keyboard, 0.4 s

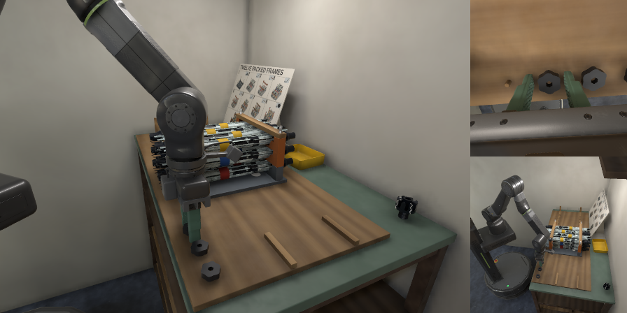R -83 317 423, 0 100 0, 41 0 -91, 42. Base. Camera 343, 0 37 93, 100 -1 0

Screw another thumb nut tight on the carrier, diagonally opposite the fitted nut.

> s1 x42
